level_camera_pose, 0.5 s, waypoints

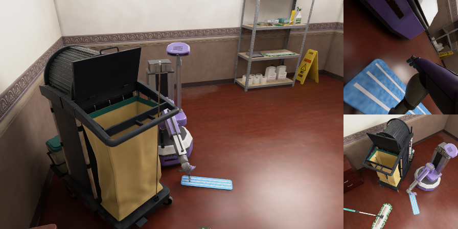R 158 1587 1734, 25 97 -6, 16 2 99, 93, tips 15 -37 105, 21 131 99, 4 132 103, -13 132 100, -32 124 77. Camera 1652, -1 47 88, 100 2 0
R540897683525597494516502599093t500500500i500500500m500500500r500500500l500500500

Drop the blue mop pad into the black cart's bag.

R540914680525597495515501599093
